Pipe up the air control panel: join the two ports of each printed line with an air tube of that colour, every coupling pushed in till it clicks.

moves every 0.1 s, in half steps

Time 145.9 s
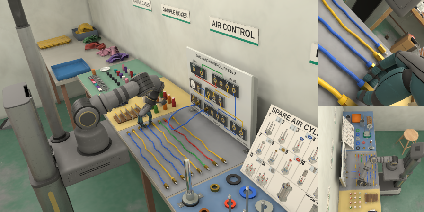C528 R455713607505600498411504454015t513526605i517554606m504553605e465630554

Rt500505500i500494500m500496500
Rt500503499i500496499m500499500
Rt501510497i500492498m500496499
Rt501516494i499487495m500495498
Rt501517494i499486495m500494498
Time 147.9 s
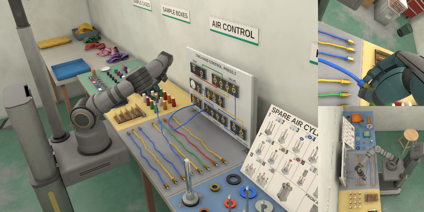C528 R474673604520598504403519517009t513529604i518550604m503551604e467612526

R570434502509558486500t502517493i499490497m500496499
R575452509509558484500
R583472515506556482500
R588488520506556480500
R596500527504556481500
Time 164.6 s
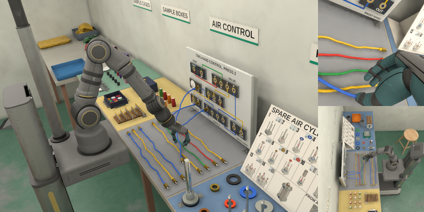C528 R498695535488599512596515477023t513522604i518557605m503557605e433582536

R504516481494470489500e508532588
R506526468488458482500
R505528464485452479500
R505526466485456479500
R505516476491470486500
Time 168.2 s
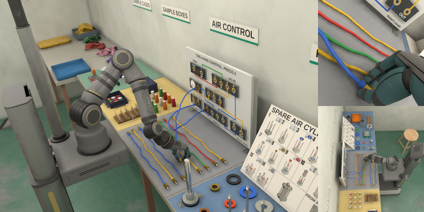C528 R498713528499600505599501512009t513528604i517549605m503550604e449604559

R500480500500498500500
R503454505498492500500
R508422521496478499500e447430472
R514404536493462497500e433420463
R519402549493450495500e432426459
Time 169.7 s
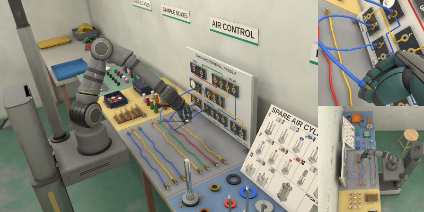C528 R508681557511599495546499589008t513528604i518549605m503550605e433586550

R525512568498442488500
R525516568498442488500
R525518568498440488500
R527518568498440488500e539546531
R529518568498440488500
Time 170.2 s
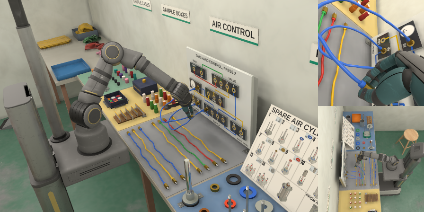C528 R513684571520598500506499600008t513528604i518549605m503550605e441593555

R532518567498442490500
R542520565498442490500
R558522563500442492500
R569524557500446492500
R572522548501452494500
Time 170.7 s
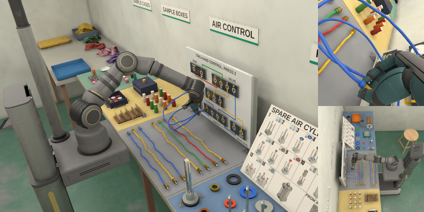C528 R524689584525597508466501594008t513528604i518549605m503550605e452607559

R563518536501464496500
R541510520502478498500
hold
R505500503
hold
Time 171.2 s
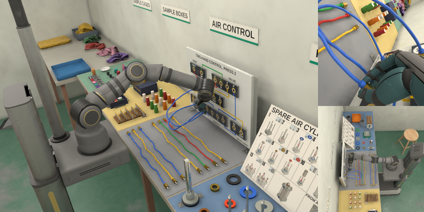C528 R530691588525596512454501589008t513528604i518549605m503550605e460618557

R500500500
hold
R505508497502502500500
R511520494502504500500
R517528494502508500500
R522532495502508500500
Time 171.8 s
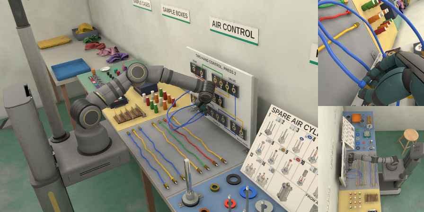C528 R531693588525596512455500590008t513528604i518549605m503550605e461620556

R525524503
R528514506
R522504508500502500500
hold
hold
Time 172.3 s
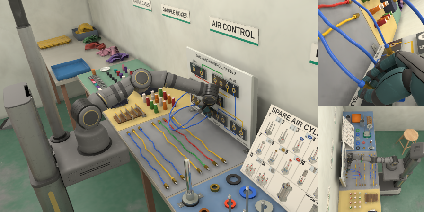C528 R536696589525596512459500591008t513528604i518549605m503550605e464626554

hold
hold
Rt501514495i499490496m501496498
R502496500t501512496i499491497
R502492500t500510497i499492498m500497499
R502490498t500509497i500493497
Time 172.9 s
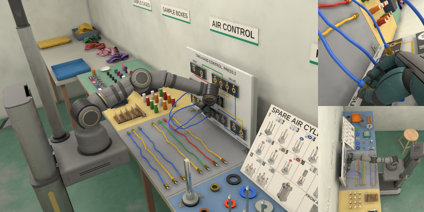C528 R536696589525596512459500591009t514528604i517549605m504550605e464625554

R502488500t499508497i500493497m500497499
R502488500t499508498
R502488500t499508498m500497499
R500488500t499508498i499494498
Rm500498499
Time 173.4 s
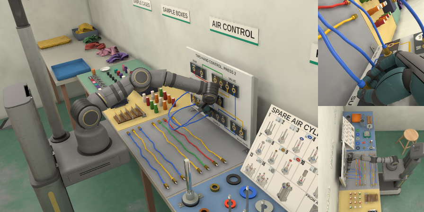C528 R536695588525596512459500591010t514527605i518549605m503551605e464625554

Rt499508498
hold
hold
R502498502t500516494i500490496m500495497
Rt502526488i499483492m500491496
R505498503t503532484i499479490m500490495
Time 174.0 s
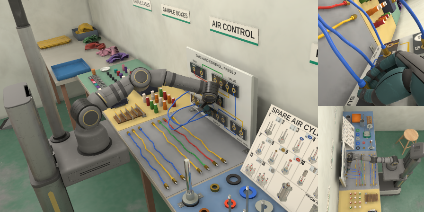C528 R536694589525596512459500591008t514528604i518548605m503550604e464624554

R507498503i498479489
R509498504i498478489m501489495
hold
R509496504
R511496504
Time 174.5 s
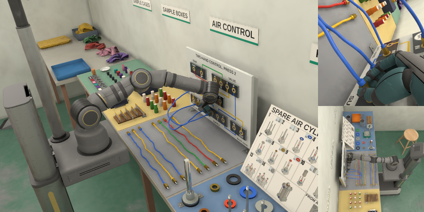C528 R536694589525596512459500591007t515529604i518548605m504549604e464626554

hold
R509498502
R509498502
R511498502t500531484m500490495
hold
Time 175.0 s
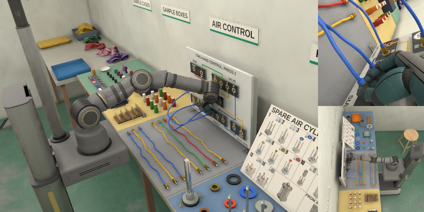C528 R537694589525596512459500591007t516529604i518549605m504549604e465627553

hold
hold
R504498499t499524489i498483492m500493496
R499498496t499508497i499494498m500497499
Rt500499500i499501500m500501500
Rt500499500i499502500m500501500
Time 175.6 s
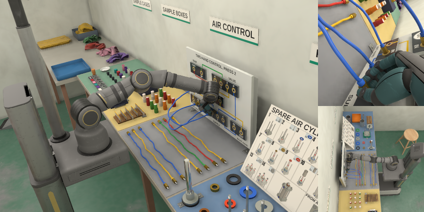C528 R537694589525596512459500591009t515528604i520549605m504550605e464626554

Rt500499500i500502500m500502500
R500498498502500498500t500499500i500502500m500502500
R495500497503498485500t500495500i499505500m500505500
R491500496508494468500t499495500i499505500m500505500
R487502495510492451500t498496500m500503500
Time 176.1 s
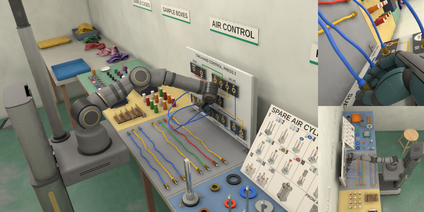C528 R537694589529595513458500591017t515524604i518553605m504554605e462622555

R484502491512490442500t498499500
R481504490511490436500
R481506490511490434500
R482508492511488434500e474462503
R484510491511488434500
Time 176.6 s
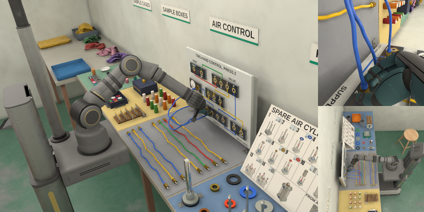C528 R535694588566571525455512588022t513522604i518556605m504556605e455609557

R486510491511486434500
R488508490510486432500
R490508490508484433500
R490508492508484433500
R492508491508486439500
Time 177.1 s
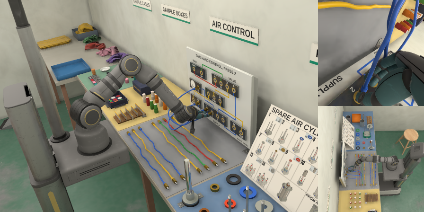C528 R533695587587532537454526585022t513522604i518556605m504556605e455610558

R494506493507488447500
R497504495505492466500m500501500
R497502496502496481500
R500500498
hold
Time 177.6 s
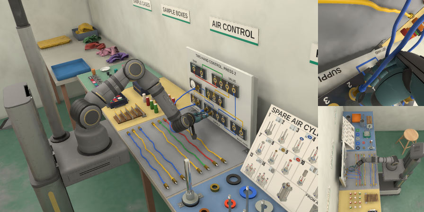C528 R532695586590509542457534584022t513522604i518556605m503557605e457615558

Rm500501501
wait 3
R500500500
Rm500499500
hold
R500500500
R500500500m501500499
hold
hold
R500502500t500505500i500496500m500496500
R498504500
Rt500505500i500495500
Rt500505500i500495500m500496500
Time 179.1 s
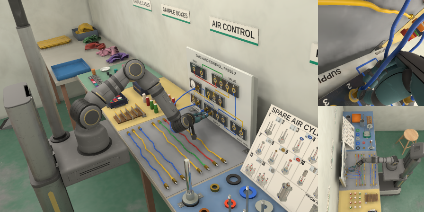C528 R532696586590509542457534584014t513526605i518553605m503552605e457615558

Rt500504500i500495500m500496500
Rt500504500i500495500m500496500
Rt500505500i500495500m500495500
Rt500505500i500495500m500495500
R502498500t500506500i500495500m500495500
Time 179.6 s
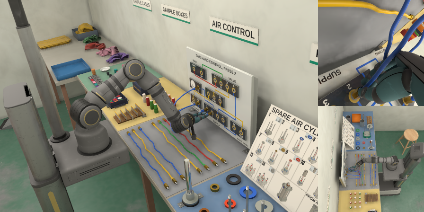C528 R531696586590509542457534584003t513530605i518546606m503547605e457615558

R502496500t500507499i500494499m500495500
R507494503t500508499i500493498m500495500
R511494504t500503499i499497499m500494500
R516494507t499506498i499495498m500499499
R520494508500500500500t499511496i498491497m500498498
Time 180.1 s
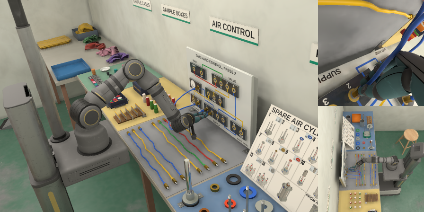C528 R531695586590510542457534584000t514532606i519546606m503540606e457615558

R522494510t500512497
R525496511
R525496511500500500500t500511497i499490497
R525496513
hold
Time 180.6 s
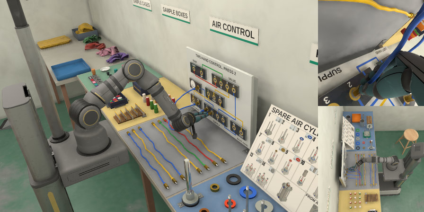C528 R532695586590511542457534583000t514534605i519547607m503540604e458615558

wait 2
R522496510
R522494510
hold
R524494509
R522496510
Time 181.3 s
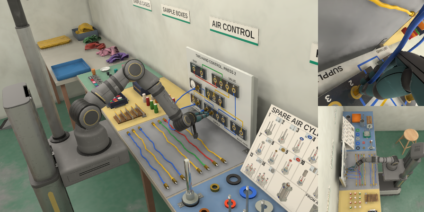C528 R533695586590511542457534583000t514534605i519547607m503540604e458615558

R521494510
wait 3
R514496507t499508497i498491497m500501500
R507496505t499500499i499499499m500508502
R502496502t499491500i500509500m500515502
R498496498t499489499i500513500m500515501
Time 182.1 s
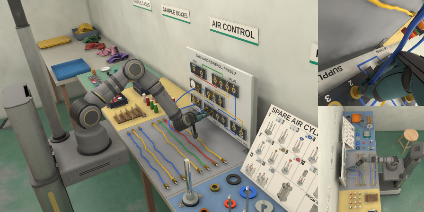C528 R533695586590511542457534583001t513532605i518547607m503546605e458615558

R493496497t499488499i500515499m500512500
R488498492t500493500i499508498m500506500
R486498493t500497500i499501499
R489498494m501502500
Ri500498500
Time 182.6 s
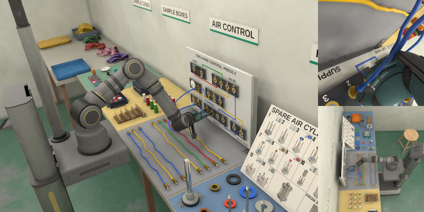C528 R532694586590510542457534584023t513522605i518558605m503557605e457614558

R497500496
Ri500499500
hold
hold
Rm500499500
R493492495497500507500
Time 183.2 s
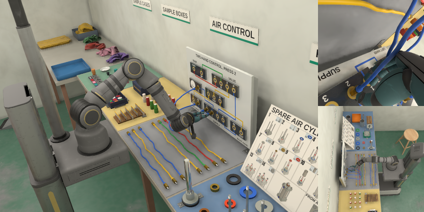C528 R531694585590510542457534584023t513522604i518557605m504557605e457614558

R477480488492500520500
R459464480485502536500e454432497
R443454473482506549500
R435454471485512556500
R432462469490522561500
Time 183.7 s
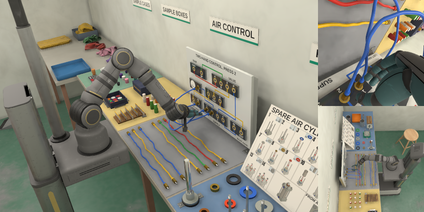C528 R522688581585538537451529582022t513522604i518557605m504557605e449601556

R433472471497530562500
R435480473499536562500
R438484476502538559500
R440488476502540559500
R442490476504540556500
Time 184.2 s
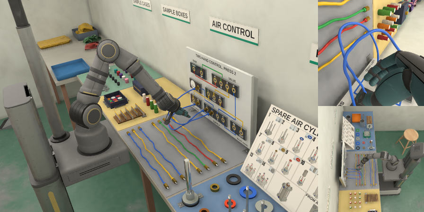C528 R508685575568571517465511593022t513522604i518557605m504557605e437588550

R442490476504542556500
R444490477504542556500
R444490477504542556500
R444492475504542558500
R444492475504542558500
